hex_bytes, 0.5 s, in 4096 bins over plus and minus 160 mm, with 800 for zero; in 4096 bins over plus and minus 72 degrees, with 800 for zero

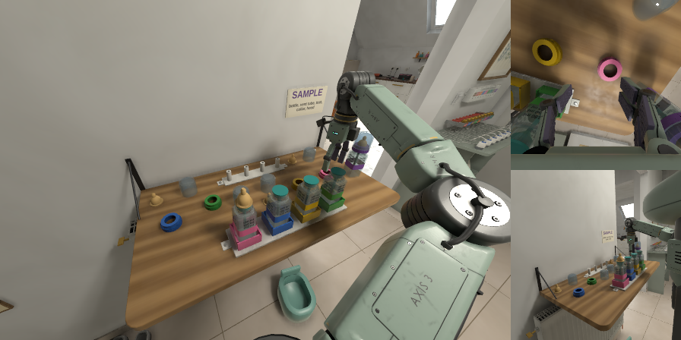R 270 320 509, 0 100 0, 73 0 68, 78. Base. Camera 406, 0 57 82, 100 0 0

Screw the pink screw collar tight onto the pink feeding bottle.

8D096896A8047FF54E58B800800800
